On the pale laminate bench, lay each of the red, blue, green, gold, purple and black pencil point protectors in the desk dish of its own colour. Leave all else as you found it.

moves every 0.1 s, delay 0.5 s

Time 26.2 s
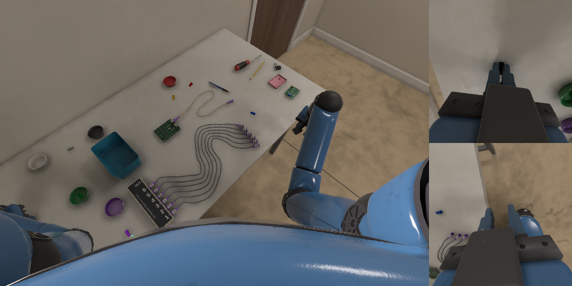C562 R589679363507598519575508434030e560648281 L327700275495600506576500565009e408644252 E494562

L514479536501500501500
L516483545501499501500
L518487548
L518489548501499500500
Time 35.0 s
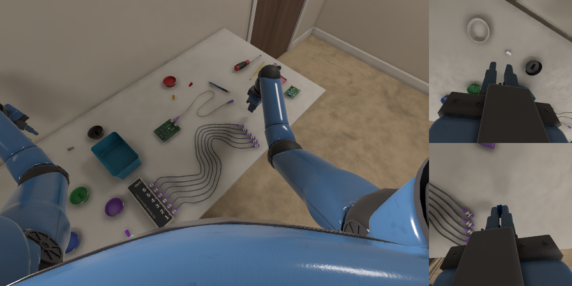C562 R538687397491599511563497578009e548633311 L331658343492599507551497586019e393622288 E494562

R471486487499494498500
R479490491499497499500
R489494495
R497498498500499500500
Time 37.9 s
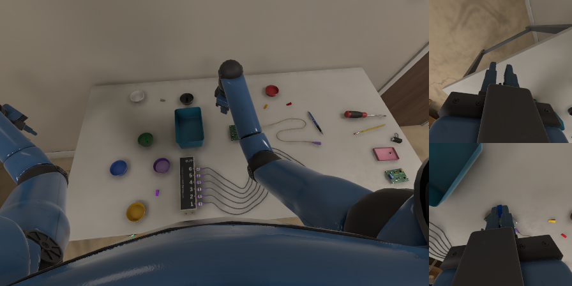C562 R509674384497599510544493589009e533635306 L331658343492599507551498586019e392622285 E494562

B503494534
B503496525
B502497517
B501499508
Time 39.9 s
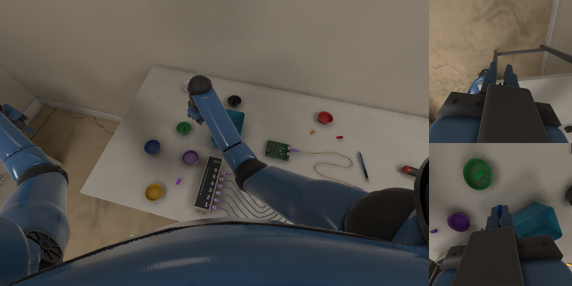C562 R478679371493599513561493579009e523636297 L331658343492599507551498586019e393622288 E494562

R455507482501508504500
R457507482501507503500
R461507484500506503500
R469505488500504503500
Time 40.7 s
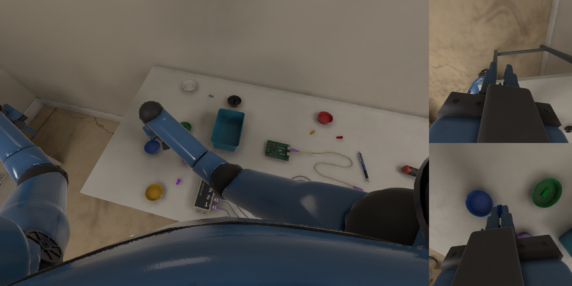C562 R438686355488597519580498559009e505629292 L331658343492599507551498586019e393622288 E494562

hold
R501511500
R501522500
R500522500
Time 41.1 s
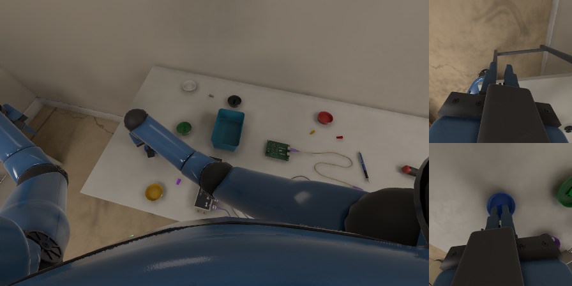C562 R430687352487597519583500556009e501627292 L331659343492599507551498586019e393622288 E494562

R500517500
R500512500
R501507500
R500503500
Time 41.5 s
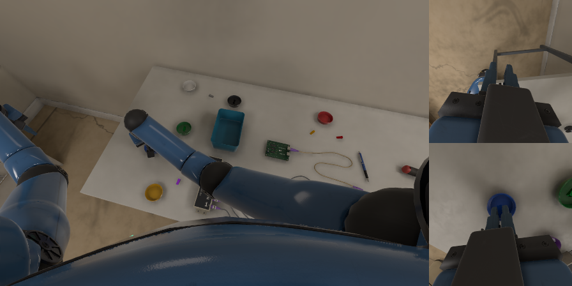C562 R430691352487597519583500556009e501627293 L331658343492599507551498586019e393622288 E494562

R500501499
hold
hold
R500499500500500500510
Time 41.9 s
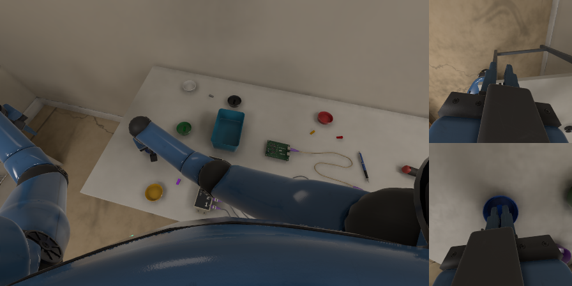C562 R430698352487597519583500556009e500626293 L331658343492599507551498586019e393622288 E494562

hold
hold
hold
R500498500
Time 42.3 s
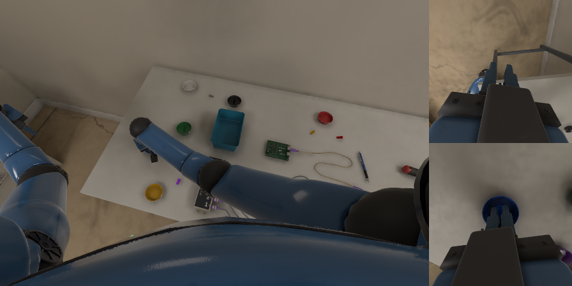C562 R430699352487597519583500556009e500626293 L331658343492599507551498586019e393622288 E494562

R500489500
R503480500
R512474500500503500500
R524472501499506500500
R536473503498509500500
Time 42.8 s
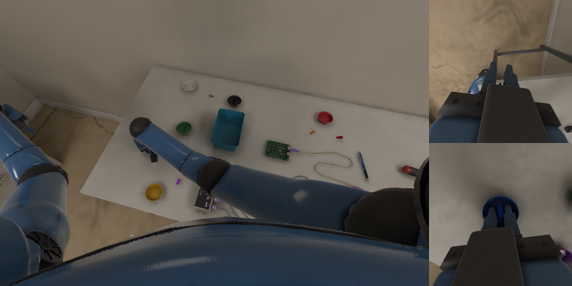C562 R430698352487597519583500556019e500626293 L331658343492599507551498586019e393622288 E494562

R546476503498511500500
R551479503498512500500
R552482504498512500500
R553485504498513500500
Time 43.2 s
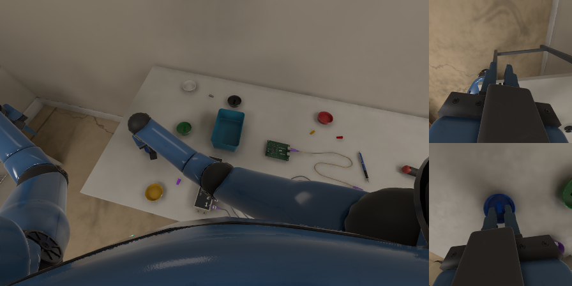C562 R434689352487597519584501554019e505631291 L331659343492599507551498586019e393622288 E494562

R554488503498514500500
R554490503498515500500
R555493504499515500500
R556496504500516500500
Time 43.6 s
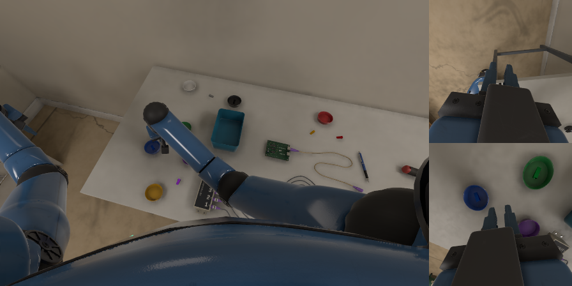C562 R454678354489598519592503539019e517639288 L331658343492599507551498586019e393622288 E494562

R556498504500517501500
R556499504500517501500
R556500504500517500500
R555500504500517499500
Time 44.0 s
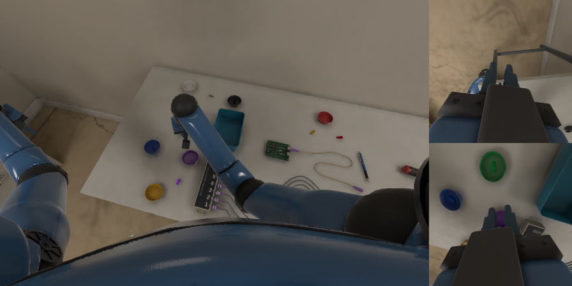C562 R477673355492598518598505519019e529644284 L331658343492599507551498586019e393622288 E494562

R556500504500518499500
R556500504500518499500
R556500504499518499500
R556500504499518499500
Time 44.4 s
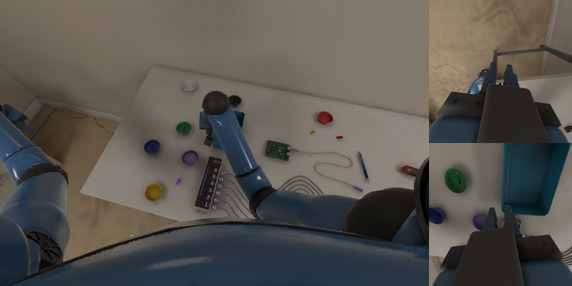C562 R502672357495598520600507494019e539648280 L331658343492599507551498586019e393622288 E494562

R555501503500518498500
R555500503500518498500
R556500504500518498500
R556500504500518498500
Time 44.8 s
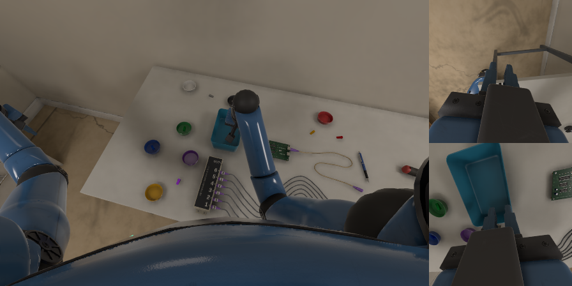C562 R526672359501598520594506467019e545649277 L331658343492599507551498586019e393622288 E494562

R556500504500518498500
R556500504500517498500
R556500504500517498500
R555501504500517498500
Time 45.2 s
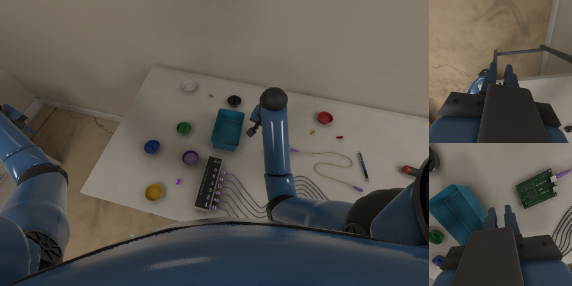C562 R551672360508598518582504443019e551649278 L331658343492599507551498586019e393622288 E494562

R555503505500516498500
R555506504499515498500
R554508503499515499500
R554510504499514499500
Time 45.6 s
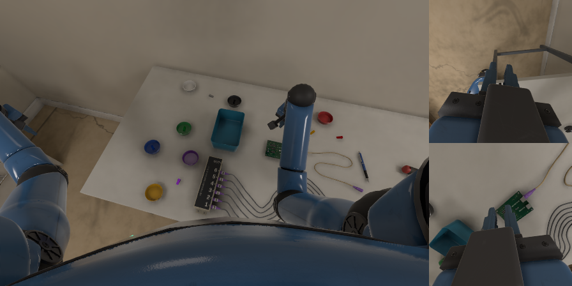C562 R576672362514598515564503423019e556648282 L331658343492599507551498586019e393622288 E494562

R553513504499513499500
R552516504500513499500
R551517504500512499500
R548517504500511499500
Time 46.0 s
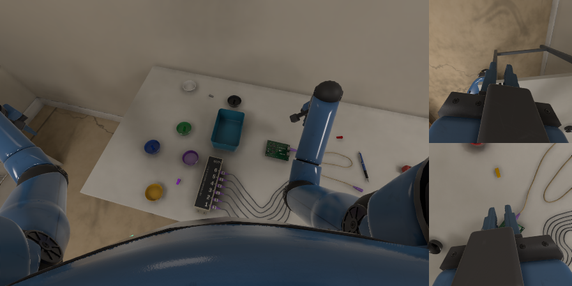C562 R600674364519598510543501410019e564644288 L331658343492599507551498586019e393622288 E494562

R543516504501509499500
R534513503501506498500
R525510502501504498500
R513505501501502499500
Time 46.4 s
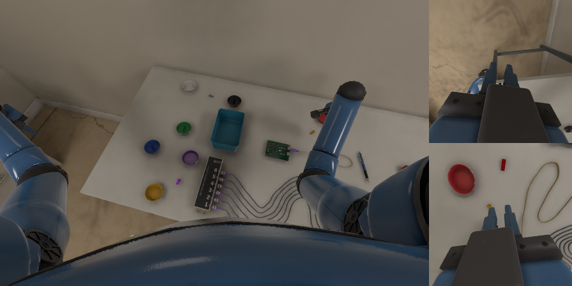C562 R624681365521598505524499403019e574639295 L331658343492599507551498586019e393622288 E494562

hold
hold
hold
hold
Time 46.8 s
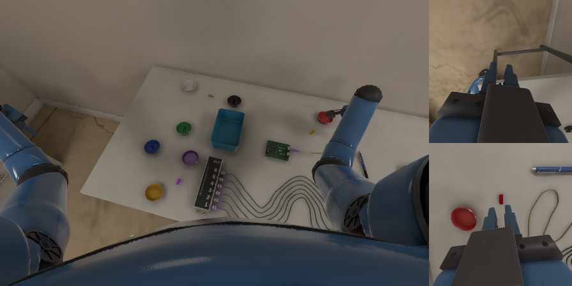C562 R641687367523597502512499401019e582633300 L331658343492599507551498586019e393622288 E494562

hold
R500500501
hold
hold
